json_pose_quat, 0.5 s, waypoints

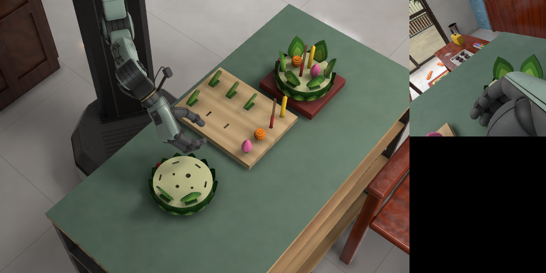R 602 153 135, 5 79 -61, 92 -27 -28, 36, tips 20 28 148, 30 84 150, 8 84 150, -14 48 80. Base. Camera 1549 -83 1480, -56 15 -81, 27 96 -1
{"arm": {"position": [0.602, 0.153, 0.135], "rotation": [0.357, -0.753, -0.485, -0.264], "gripper": 0.036, "thumb": [0.020, 0.028, 0.148], "index": [0.030, 0.084, 0.150], "middle": [0.008, 0.084, 0.150], "ring": [-0.014, 0.048, 0.080]}, "base": [0.000, 0.000, 0.000]}

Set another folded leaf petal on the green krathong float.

{"arm": {"position": [0.539, 0.272, 0.125], "rotation": [0.436, -0.576, -0.674, -0.153], "thumb": [0.019, 0.028, 0.148], "index": [0.030, 0.083, 0.150], "middle": [0.008, 0.083, 0.149], "ring": [-0.014, 0.049, 0.079]}}
